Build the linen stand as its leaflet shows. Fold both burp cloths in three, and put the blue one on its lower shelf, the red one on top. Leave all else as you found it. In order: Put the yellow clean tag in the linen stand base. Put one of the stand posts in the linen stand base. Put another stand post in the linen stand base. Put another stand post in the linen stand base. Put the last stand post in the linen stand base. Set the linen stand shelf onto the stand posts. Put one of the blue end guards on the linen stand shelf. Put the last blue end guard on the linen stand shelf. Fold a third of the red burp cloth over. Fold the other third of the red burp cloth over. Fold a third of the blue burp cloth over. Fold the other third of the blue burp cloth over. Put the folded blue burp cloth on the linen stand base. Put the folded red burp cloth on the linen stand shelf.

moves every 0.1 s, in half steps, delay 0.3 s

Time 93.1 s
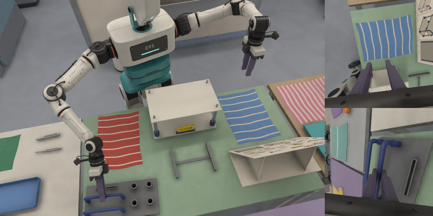C555 R417766312507571430493571570013e364695412 L596713453501600494519493402039e593667529

R496404546500498500500e464468534
R503412557500490500500
R514422568502484500500
R526440578502476500500
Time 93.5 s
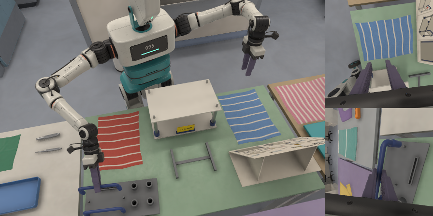C555 R416745320508571430492571570013e356688418 L596713453501600493519493402039e593667530

R536454585500468500500
R540466586500464500500
R542472584502462500500
R544474584502462500500
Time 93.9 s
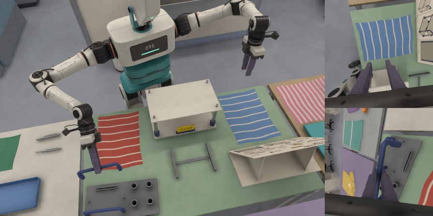C555 R421731337520571432480571568013e347687428 L596713453501600494519493402039e593667529

R544474584500462500500
R544474586500462500500
R542474586502464500500
R542474586502464498500
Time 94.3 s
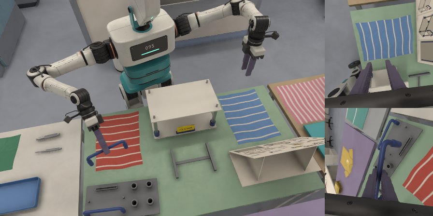C555 R430724356538571440462571559013e342688436 L596713453501600494519493402039e593667529

R544476586502462498500
R541474588500462500500
R541474588500462500500
R545474588502462500500
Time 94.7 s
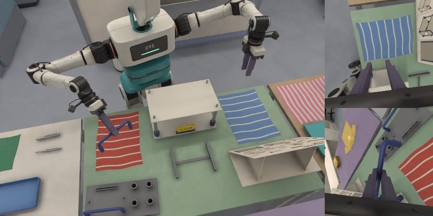C555 R439719375553571453447571547013e339689441 L596713453501600494519493402039e593667529

R554476587502462498500
R568480583500464498500
R581482575500468500500
R591488562500474500500e547462429
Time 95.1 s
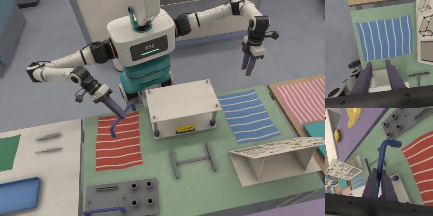C555 R449713394564571470436571530013e339688441 L596713453501600494519493402039e593667529

R596496552502480498500e558454427
R599498543500484498500
R602500537500486498500
R604500535500486498500
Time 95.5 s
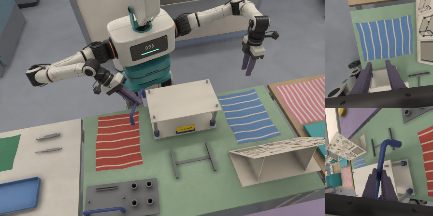C555 R468711409568571483431570517013e349681426 L596713453501600494519493402039e593666529

R605500533500486498500
R602500535500486498500e603464448
R602500535500486498500
R603500533500488498500
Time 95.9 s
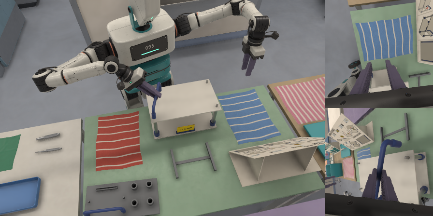C555 R491711417570571491429570509013e370672410 L596713453502600494519493402039e593667529

R603500533500488498500
R603500533500486498500e609488483
R604498535498486498500e606490491
R602500535498488498500e605494499
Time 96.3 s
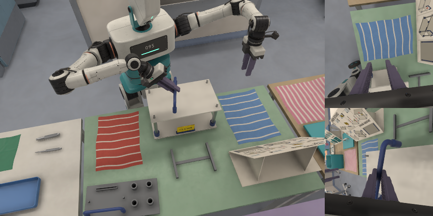C555 R513711426570571499429570502013e395666402 L596713453502600494519493402039e593666530

R603500533500488498500e602500505
R603500531500486498500e601508511
R603500531500486498500e597512516
R593508530500488498500e586518519
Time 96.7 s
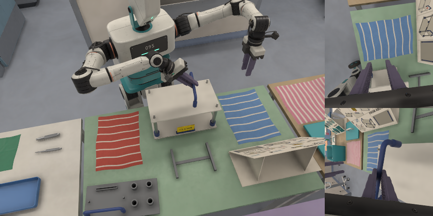C555 R536711434570572506429570494013e419665402 L596713453501600494519493402039e593666529

R576518524500492498500e570520519
R545530512500496496500e539522509
R516538502
R500526496500500498500
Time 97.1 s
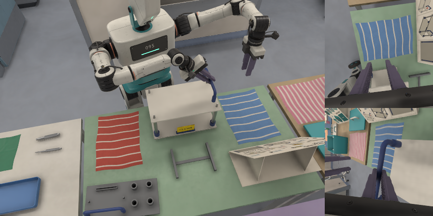C555 R556714441569572513430570487013e439668407 L596713453501600494519493402039e593667530

hold
hold
hold
R500502500
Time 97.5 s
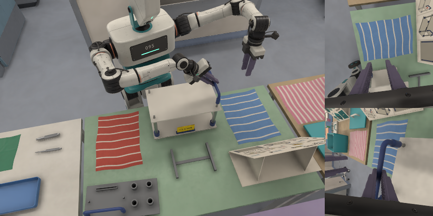C555 R558719442570571513431571487013e440671407 L596713453501600493519493402039e593667529

R500506500
R500510500
R500510500
R500510500
R500512500
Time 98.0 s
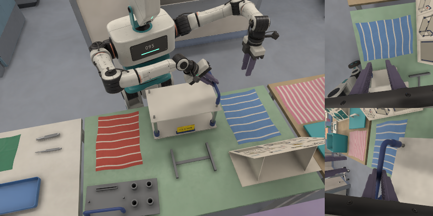C555 R558720441570571513431571487013e440671406 L596713453501600493519493402039e593667530

R500512500
R500510500
R500510500
R500510500
